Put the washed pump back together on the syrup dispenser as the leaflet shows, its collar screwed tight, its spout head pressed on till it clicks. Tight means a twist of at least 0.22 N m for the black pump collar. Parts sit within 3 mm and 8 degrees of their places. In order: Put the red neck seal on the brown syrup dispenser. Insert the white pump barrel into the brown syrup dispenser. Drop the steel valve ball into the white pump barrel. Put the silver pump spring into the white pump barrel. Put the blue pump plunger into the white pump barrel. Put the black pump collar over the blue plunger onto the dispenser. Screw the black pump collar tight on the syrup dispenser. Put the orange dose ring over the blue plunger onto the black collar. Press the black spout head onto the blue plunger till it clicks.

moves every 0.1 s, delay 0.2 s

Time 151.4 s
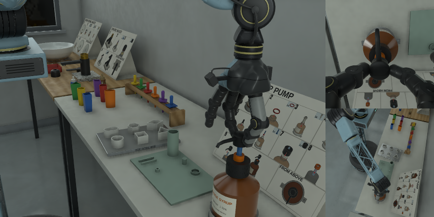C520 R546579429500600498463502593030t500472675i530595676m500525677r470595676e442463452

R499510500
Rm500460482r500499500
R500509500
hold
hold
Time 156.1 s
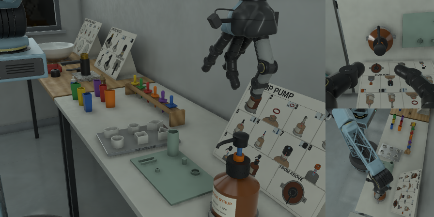C520 R545549429500600498463502593052t500461676i530625657m500537678r470625657e436452457

hold
hold
hold
hold
hold
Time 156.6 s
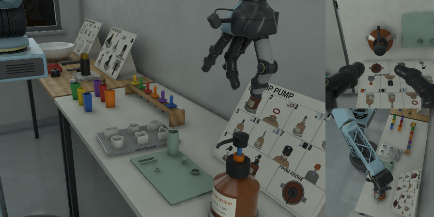C520 R545549429500600498463502593052t500461676i530625657m500537678r470625657e436452457

done
